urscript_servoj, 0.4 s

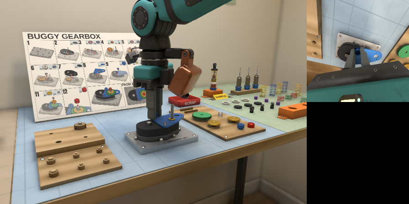R joints 2 -13 122 0 70 168, 507 -19 864, 0 0 -100, 17 -99 0, 16. Camera 132 411 1044, 64 -73 -26, -75 -66 0
servoj([0.0392, -0.2228, 2.1361, -0.0053, 1.2273, 2.9329])
rq_move(219)

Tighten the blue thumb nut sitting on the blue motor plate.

servoj([0.0401, -0.2226, 2.1342, -0.0042, 1.2271, 2.1088])
rq_move(184)
